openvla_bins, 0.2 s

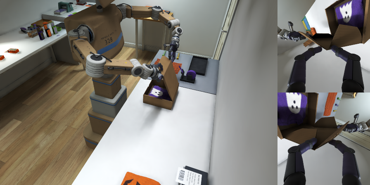R 150 -132 1192, 50 -8 87, 2 -99 -10, 31, tips 0 -27 144, 0 20 144. L 231 -240 1322, -27 92 -28, 43 38 82, 24, tips 0 29 144, 0 -12 141. Base. Camera 947, 0 -76 -64

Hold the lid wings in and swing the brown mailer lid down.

128 128 128 128 128 127 86 128 125 128 128 132 129 128 128 128 128 129 128 83 128 135 129 128 119 131 128 128 128
